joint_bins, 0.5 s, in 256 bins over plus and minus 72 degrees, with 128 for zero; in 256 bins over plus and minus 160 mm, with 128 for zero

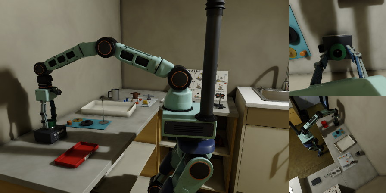R joints -1 63 -3 50 3 67 -1, 699 0 101, 0 0 -100, 0 100 0, 68. Torso joints 377. Camera 81 944 494, 11 -96 -24, -99 -12 1

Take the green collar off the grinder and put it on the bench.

120 129 108 128 147 129 233 126 128
